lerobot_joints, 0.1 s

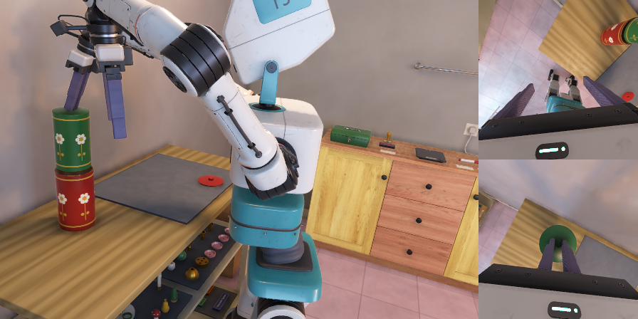R joints 118 8 -92 46 -83 95 -143, 636 -95 395, 34 1 -94, 1 -100 -1, 19. L joints 150 32 -119 83 -39 106 -109, 393 196 443, -8 -4 -100, 44 -90 0, 128. Torso joints 389. Base. Camera 98 969 676, 3 -94 -35, -99 -6 9
{"right_j1.pos": 117.8, "right_j2.pos": 8.2, "right_j3.pos": -91.6, "right_j4.pos": 45.8, "right_j5.pos": -83.4, "right_j6.pos": 94.6, "right_j7.pos": -142.7, "right_grip.pos": 15, "left_j1.pos": 149.8, "left_j2.pos": 32.5, "left_j3.pos": -119.2, "left_j4.pos": 83.2, "left_j5.pos": -38.6, "left_j6.pos": 106.0, "left_j7.pos": -109.4, "left_grip.pos": 100, "t1.pos": 389.0, "forward.pos": 0.0, "left.pos": 0.0, "turn_left.pos": 0.0}

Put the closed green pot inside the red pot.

{"right_j1.pos": 116.9, "right_j2.pos": 9.6, "right_j3.pos": -91.8, "right_j4.pos": 49.1, "right_j5.pos": -83.8, "right_j6.pos": 93.4, "right_j7.pos": -140.8, "right_grip.pos": 0, "left_j1.pos": 149.9, "left_j2.pos": 32.5, "left_j3.pos": -119.2, "left_j4.pos": 83.2, "left_j5.pos": -38.6, "left_j6.pos": 106.0, "left_j7.pos": -109.4, "left_grip.pos": 100, "t1.pos": 389.0, "forward.pos": 0.0, "left.pos": 0.0, "turn_left.pos": 0.0}
